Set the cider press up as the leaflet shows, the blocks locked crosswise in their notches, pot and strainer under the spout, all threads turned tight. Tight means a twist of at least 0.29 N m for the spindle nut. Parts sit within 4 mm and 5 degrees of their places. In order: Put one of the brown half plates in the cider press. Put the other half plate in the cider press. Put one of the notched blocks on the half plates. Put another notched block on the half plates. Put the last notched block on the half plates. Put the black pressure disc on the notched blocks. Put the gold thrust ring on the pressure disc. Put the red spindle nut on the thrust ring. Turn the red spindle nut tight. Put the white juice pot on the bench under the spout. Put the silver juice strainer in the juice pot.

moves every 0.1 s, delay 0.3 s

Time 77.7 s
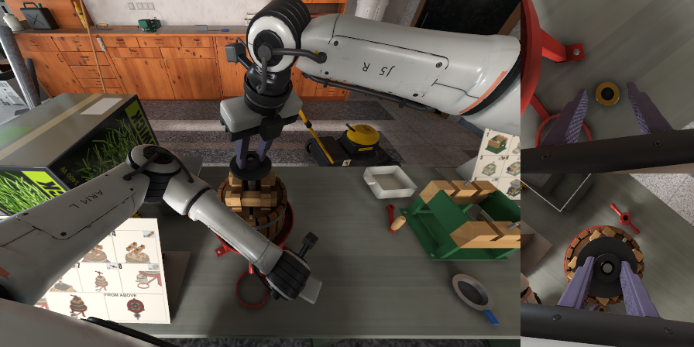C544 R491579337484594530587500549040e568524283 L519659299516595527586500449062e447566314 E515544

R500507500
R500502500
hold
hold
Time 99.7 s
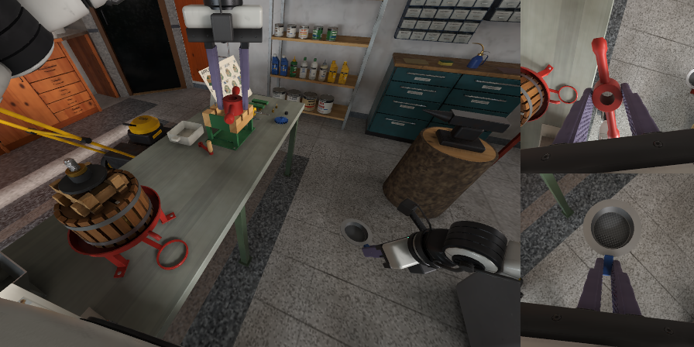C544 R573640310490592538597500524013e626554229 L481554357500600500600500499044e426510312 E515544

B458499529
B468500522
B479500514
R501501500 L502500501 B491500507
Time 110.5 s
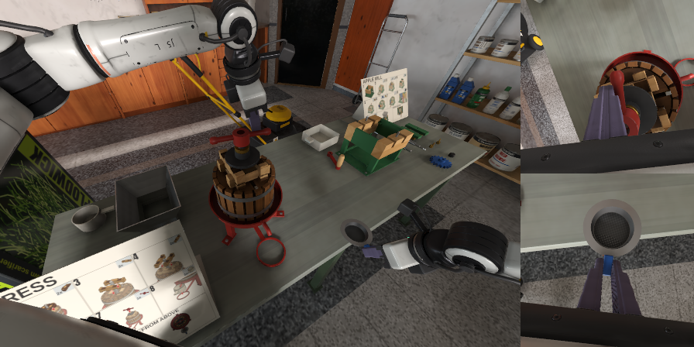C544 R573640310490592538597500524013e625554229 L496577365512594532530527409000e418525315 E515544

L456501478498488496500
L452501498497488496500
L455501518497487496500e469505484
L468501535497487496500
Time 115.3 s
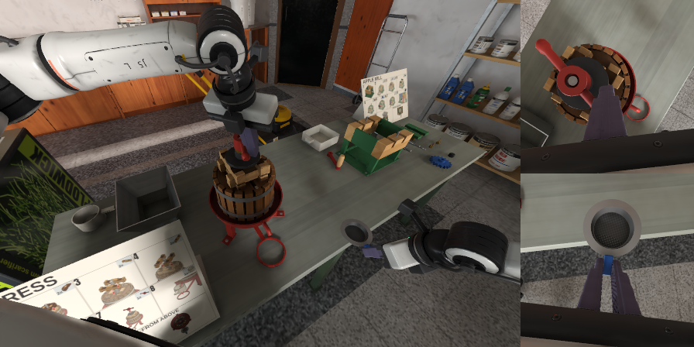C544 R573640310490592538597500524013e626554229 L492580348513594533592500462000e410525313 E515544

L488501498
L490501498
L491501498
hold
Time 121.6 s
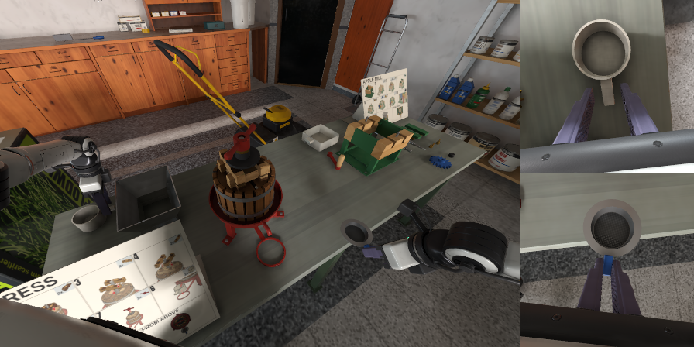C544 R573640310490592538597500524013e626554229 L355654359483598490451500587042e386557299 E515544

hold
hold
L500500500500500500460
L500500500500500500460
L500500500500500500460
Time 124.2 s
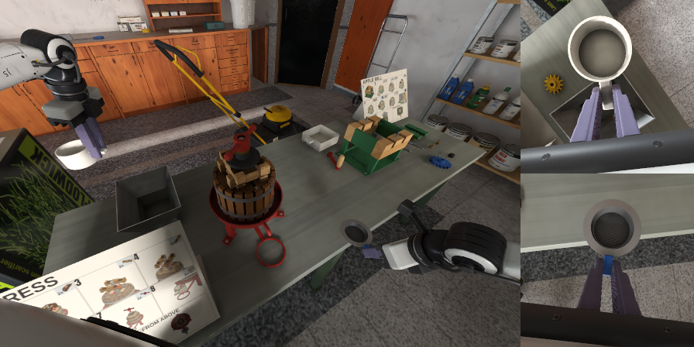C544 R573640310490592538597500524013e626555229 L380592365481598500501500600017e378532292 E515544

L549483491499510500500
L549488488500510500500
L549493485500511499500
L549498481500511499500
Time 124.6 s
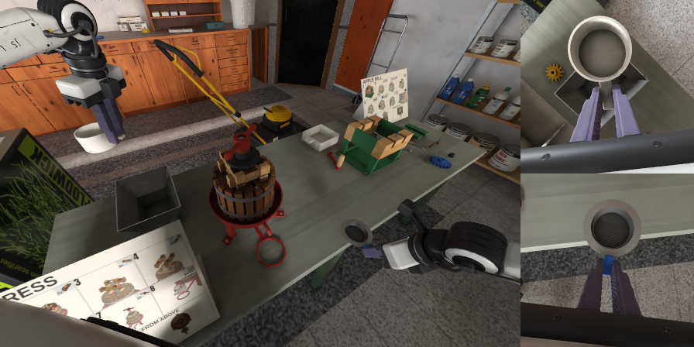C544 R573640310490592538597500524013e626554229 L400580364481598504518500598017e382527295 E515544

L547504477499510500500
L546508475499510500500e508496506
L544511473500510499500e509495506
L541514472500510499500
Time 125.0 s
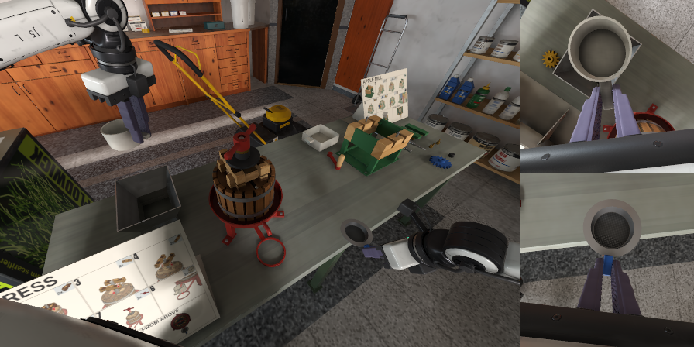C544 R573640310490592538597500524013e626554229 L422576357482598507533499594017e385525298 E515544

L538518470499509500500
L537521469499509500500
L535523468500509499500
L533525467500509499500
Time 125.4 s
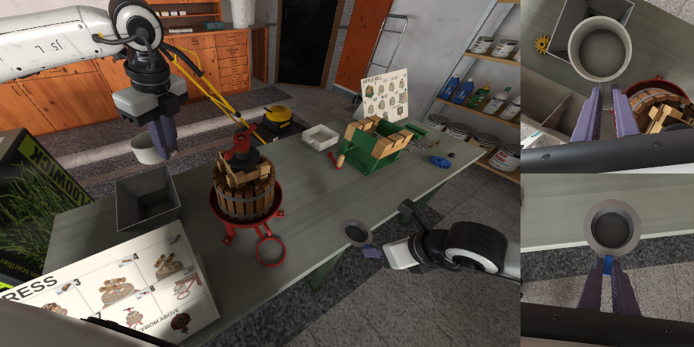C544 R573640310490592538597500524013e626554229 L442581346483598510548499588017e389523301 E515544

L531527467499509500500
L530528468499509500500
L529529468500508500500e523505514
L528531468500508500500e526507515
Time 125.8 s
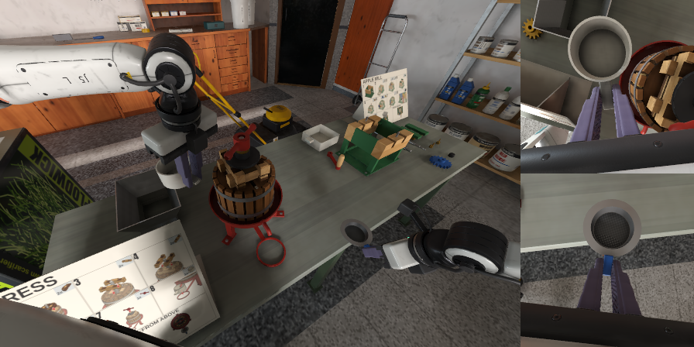C544 R573640310490592538597500524013e626554229 L457591331485598512560499580017e394525305 E515544

L527532469500508500500e529509515
L526533469500508499500
L525534470500508499500
L525536471499507500500
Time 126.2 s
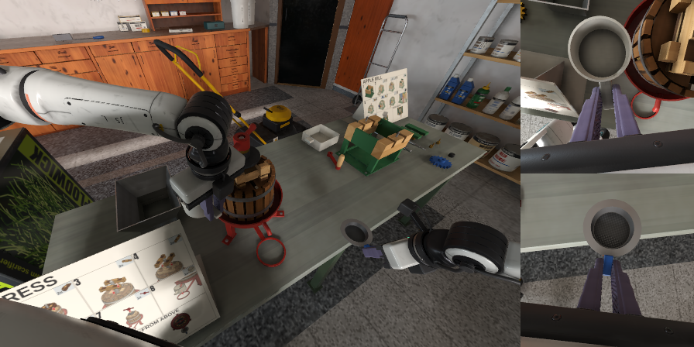C544 R573640310490592538597500524013e626554229 L470605317486598514570500572017e405528312 E515544

L526537473499507500500
L525538475500507500500
L526539478500506499500
L527540482500506499500e539527499
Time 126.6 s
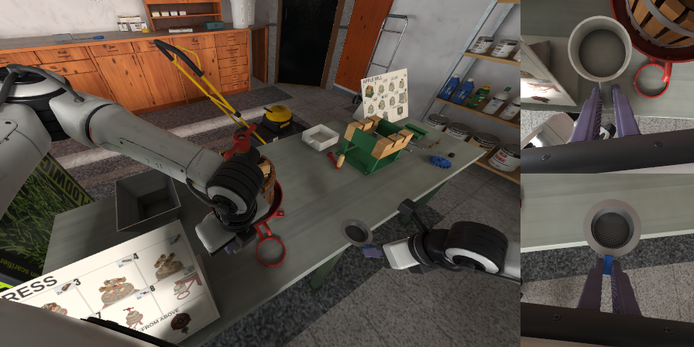C544 R573640310490592538597500524013e626554229 L481620303488598515578500563017e421536317 E515544

L529539490501506500500e537525497
L530536500501506500500e531523495
L527529509500505499500e522515495
L522517516500503499500e512508497
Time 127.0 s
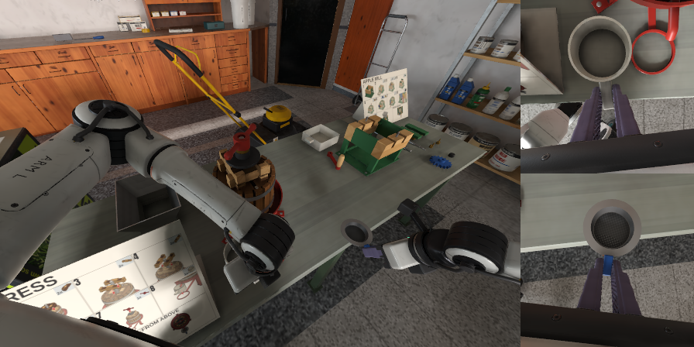C544 R573640310490592538597500524013e626554229 L493638293489598516583500555017e439548319 E515544

L514508515e507504498
hold
hold
hold
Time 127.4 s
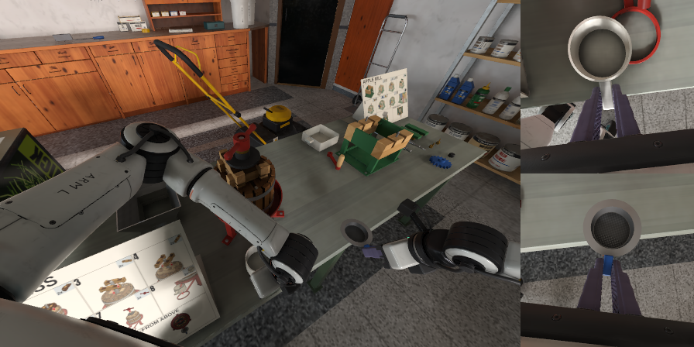C544 R573640310490592538597500524013e626554229 L505651296490598516587500549017e450556316 E515544

hold
hold
L504500507500501500500
L509501514
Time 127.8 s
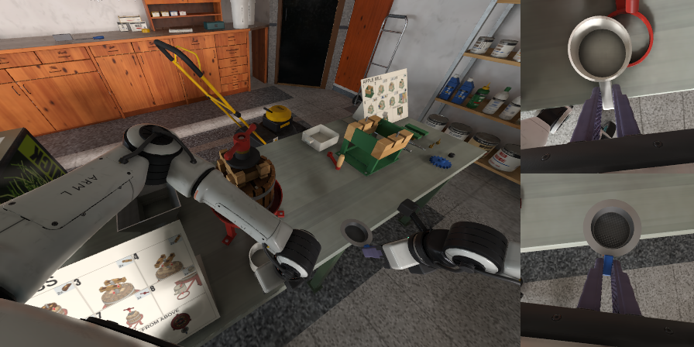C544 R573640310490592538597500524013e626554229 L506652297491598517587500549017e450556316 E515544

L513501518
L514502518
L511504514
L506506509501500500500
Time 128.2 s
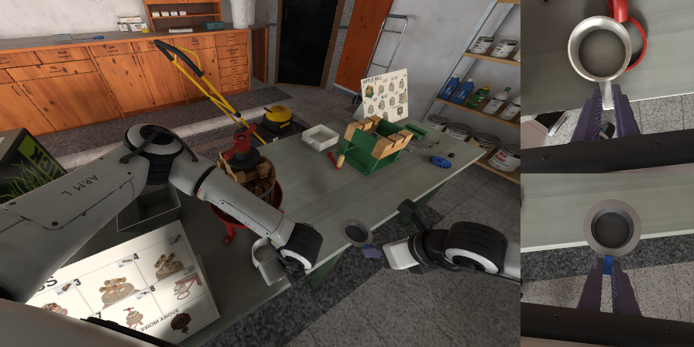C544 R573640310490592538597500524013e626554229 L509652302491598516588500548017e451556316 E515544

L502508505
L500508501
L500506499
L501505500
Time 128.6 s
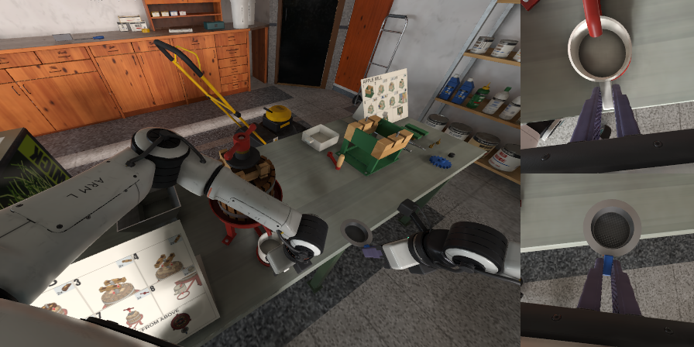C544 R573640310490592538597500524013e626554229 L513655307491598517588500548017e453557315 E515544

hold
hold
L500501500499501500523
hold
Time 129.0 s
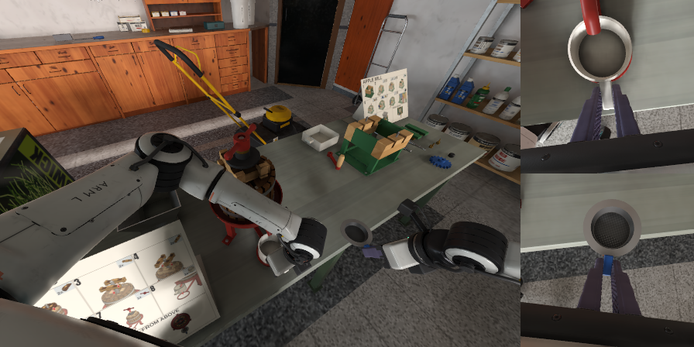C544 R573640310490592538597500524013e626554229 L513657307490598517588500548017e454559315 E515544

L500502500500500499500
hold
hold
hold
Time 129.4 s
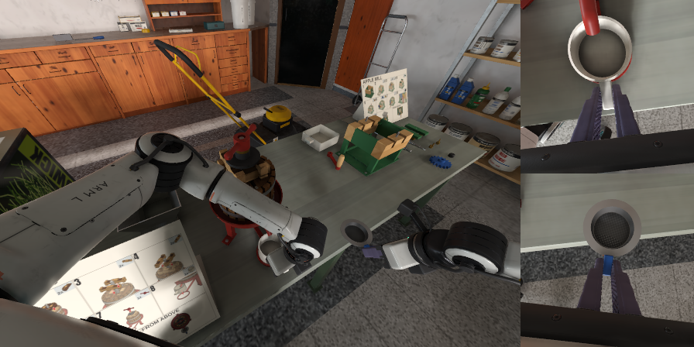C544 R573640310490592538597500524013e626554229 L513657307491598517588500548017e454559315 E515544

L500498499
L501487498500501501500
R498500500 L502475497501502501500
R489500500500498500500 L502463497501505500500
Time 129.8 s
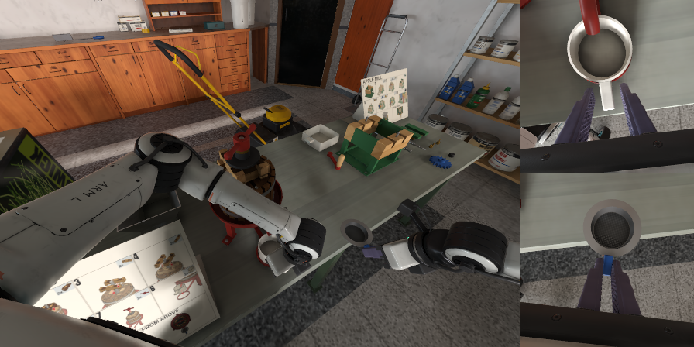C544 R573640310490592538597500524013e626554229 L513658307491598517588500548040e454559315 E515544

R478501499500497500500 L499455499501509501500e494469506
R467501499500495500500 L493452505502511501500e488465506
R459502500500493500500 L487453509502511501500e481467506
R455502500501493500500 L482456513501511501500
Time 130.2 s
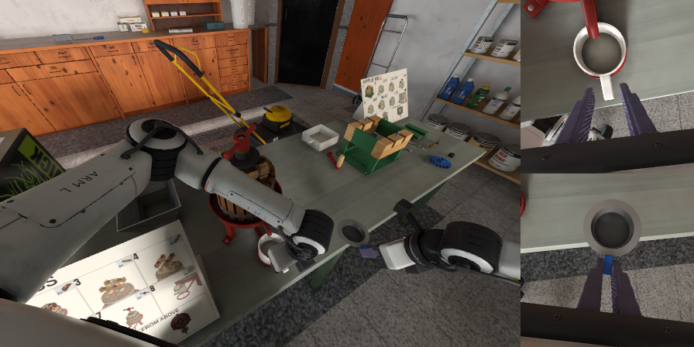C544 R570640310490592538597500526013e625555231 L513645306492598519591499543040e453553316 E515544

R454502499501493500500 L477459515501511501500
R454502499500492500500 L472462516501511501500
R455503499500492501500e479509529 L469465517502511501500
R456505498500493501500 L466467517502511501500
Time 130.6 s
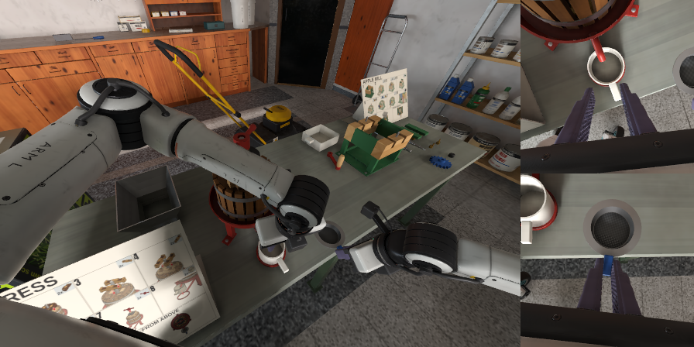C544 R552641310486592537594500535013e621559240 L507624311495597523597499526040e445539319 E515544

R460507497500494500500 L464469515501510501500
R468507497500496500500 L462472514501510501500e451484485
R479505498500497500500 L460473512502511501500
R489503498 L459474510502511501500
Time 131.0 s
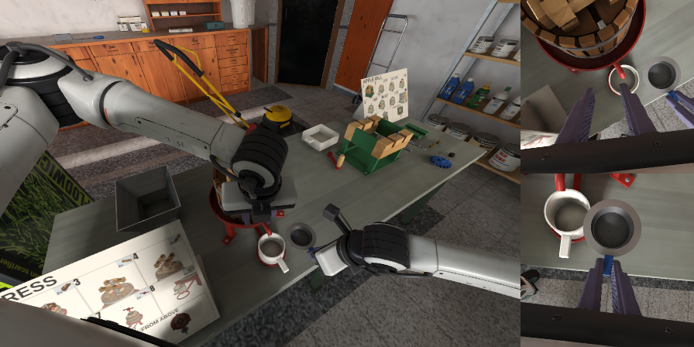C544 R532642309482592535589500546013e612563253 L493608318499596526600499509040e425528317 E515544

L458475509501510501500
L457476508501509501500
L457477506502509500500
L456478505502510500500
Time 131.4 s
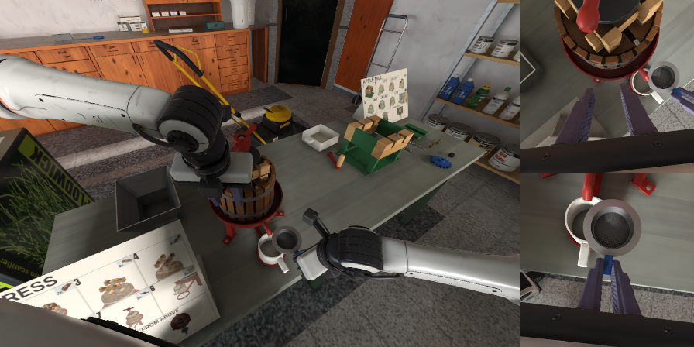C544 R524645309481592534587500549013e605567259 L475596323503596529600499492040e401524309 E515544

L455478504501510501500
L456478503501509501500
L456478503501508500500
L456478502501508500500
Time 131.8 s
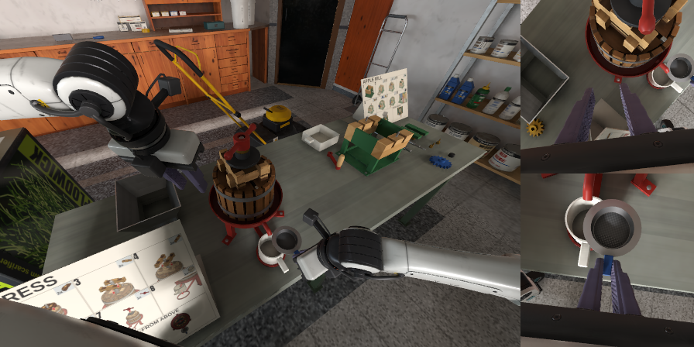C544 R524645309481592534587500549013e606567259 L456586326508595530597499477040e379527293 E515544

L456477502501507501500
L458477504501507501500
L462478504501506500500
L471482503500504500500
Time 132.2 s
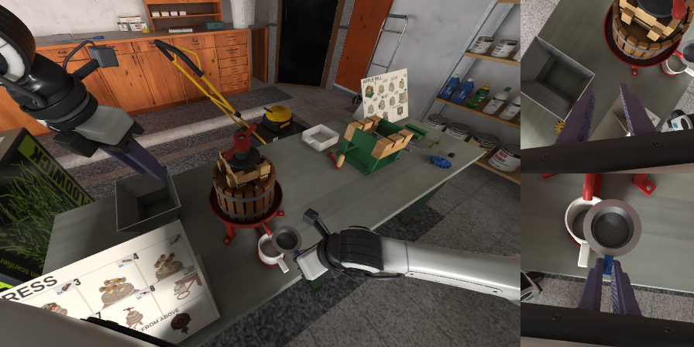C544 R524645309481592534587500549013e606567259 L436576327512594531594499465040e366535274 E515544

L481487503500503501500
L491493503
hold
hold
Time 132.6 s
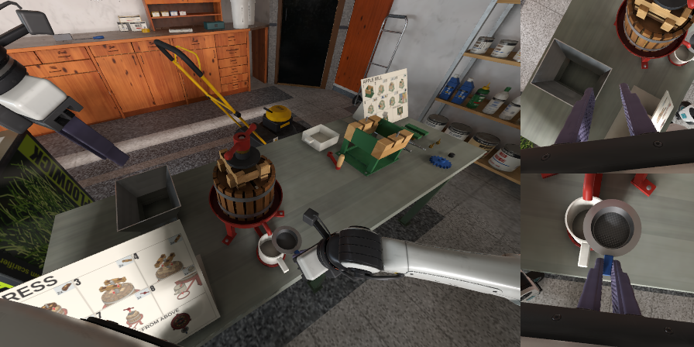C544 R524645309481592534587500549013e606567259 L421567329516594531590499457040e362540264 E515544

hold
R490500499
R480501498500501500500
R476501497
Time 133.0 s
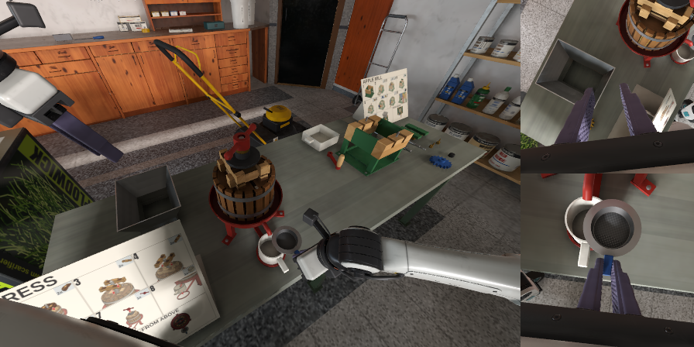C544 R524645309481592534587500549013e605567259 L420566329515594531590500457040e362540264 E515544

R476502497501501500500
R484505497
R492509498
R498510500500500501500e497503500
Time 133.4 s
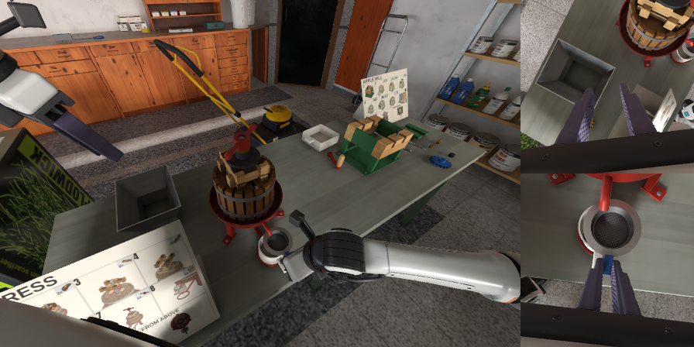C544 R516645308482592534588500548013e600570263 L420566329515594531590500457040e362540264 E515544

R500510500
R500508500
R500507500
hold
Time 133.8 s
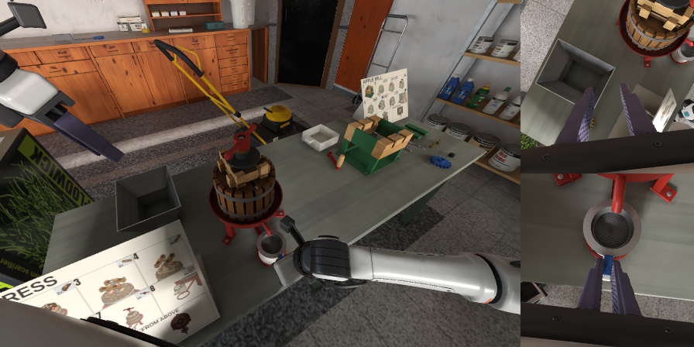C544 R512649307481592535588500547013e596573264 L420566329515594531590500457040e362540264 E515544

hold
R501501499499500500535
hold
hold
R500501500
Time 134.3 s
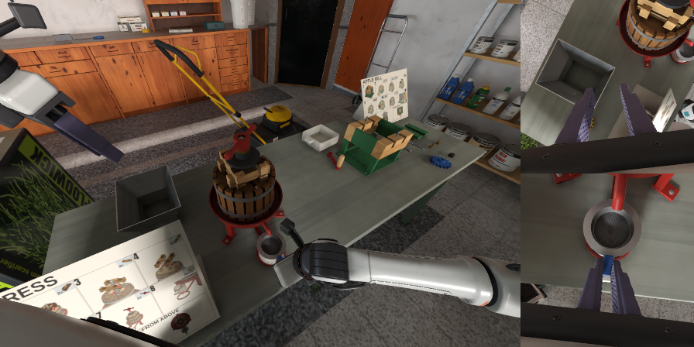C544 R512651308481592535588500547013e596574264 L420566329515594531590500457040e362540264 E515544

hold
hold
R500498500
R502489496501500500500
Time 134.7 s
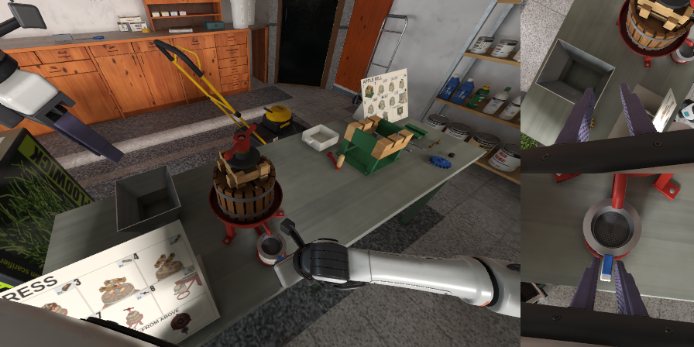C544 R513651307481592535588500547034e596574264 L420566329515594531590500457040e362540264 E515544

R506479492
R516475490
R528477489
R539484490499500499500e533480477
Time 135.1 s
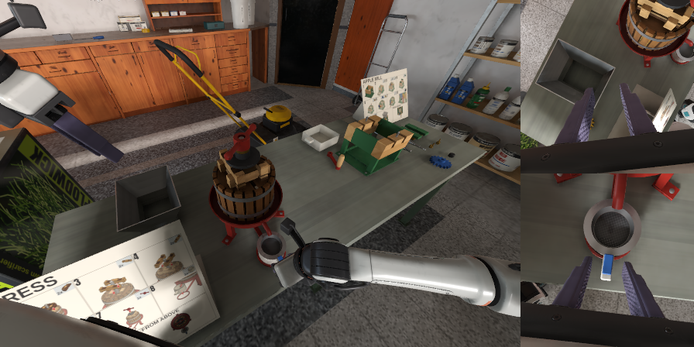C544 R513649306481592535588500547048e597573263 L420566329515594531590500457040e362540264 E515544

R547491492498500499500e535478470
R551496495e534479464
R551499497
R551501498498500499500
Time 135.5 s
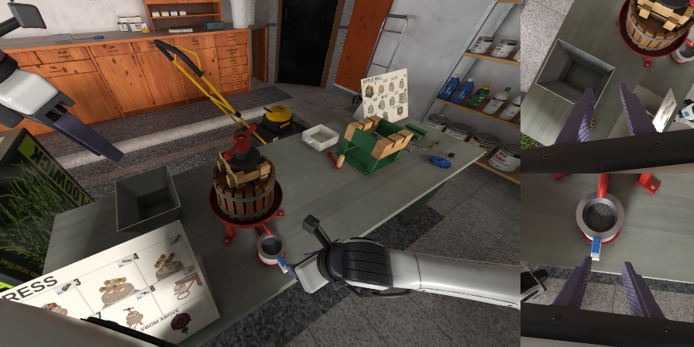C544 R524640302481592535588500547048e608566257 L420566329515594531590500457040e362540264 E515544

R552501499
R552502498499500499500 L500500500
R551503496499500499500
R550503495498500499500
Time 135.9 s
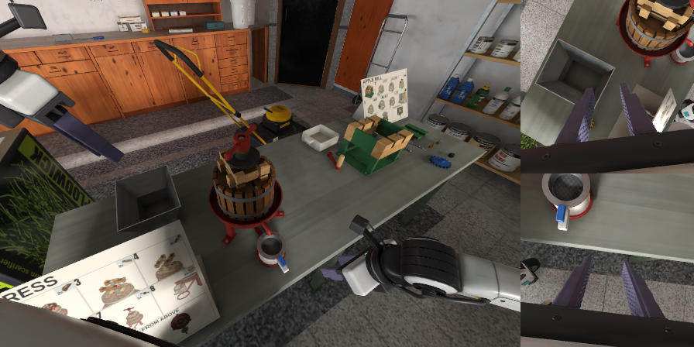C544 R547639300482593533588500547048e621558240 L420566329515594531590500457040e362540264 E515544

R547502494e508487470
R537501495e505488478
R526500496499500499500e503495484
R513500498e501498494
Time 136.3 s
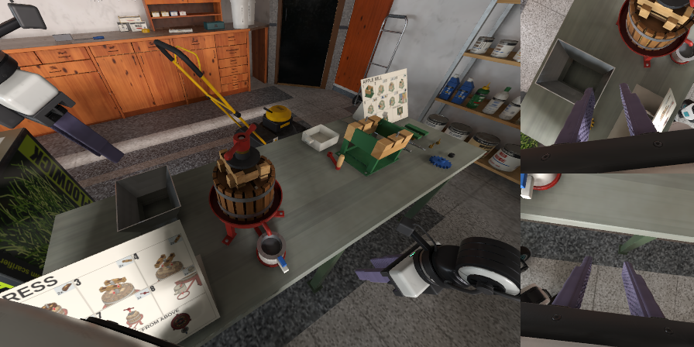C544 R570640298483593531588500547048e627553223 L420566329515594531590500457040e362540264 E515544

hold
R500500500
hold
hold
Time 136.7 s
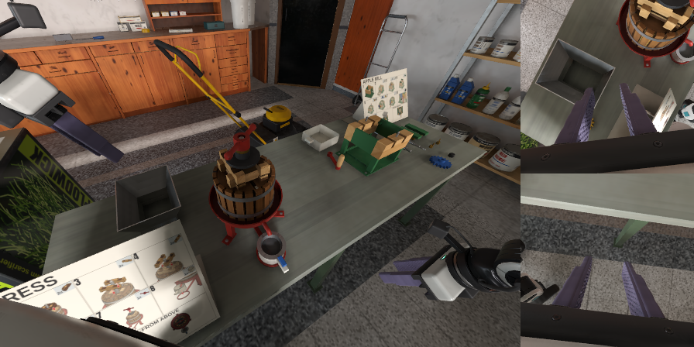C544 R582640296483594530588500547048e629549216 L420566329515594531590500457040e362540264 E515544

hold
hold
hold
hold
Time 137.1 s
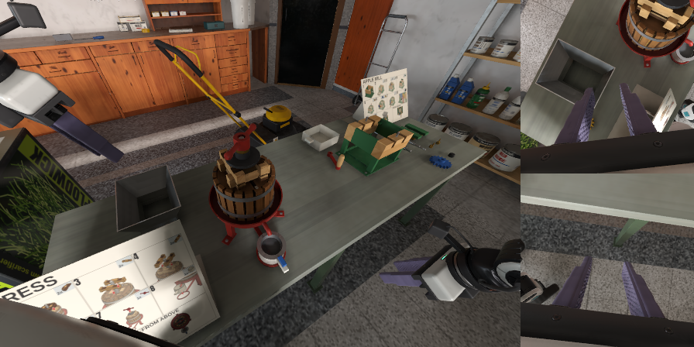C544 R582640296484594530588500547048e629549216 L420566329515594531590500457040e362540264 E515544

hold
hold
hold
hold
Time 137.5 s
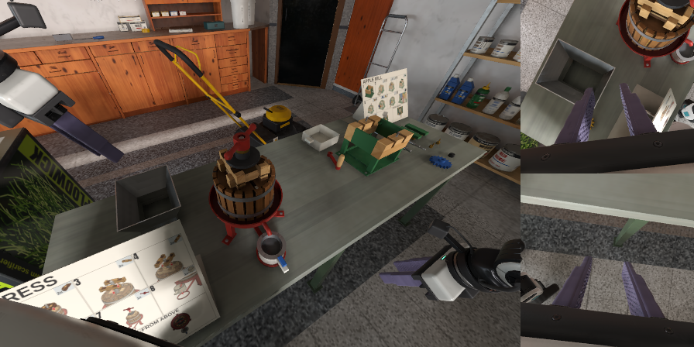C544 R582640296484594530588500547048e629549216 L420566329515594531590500457040e362540264 E515544

done
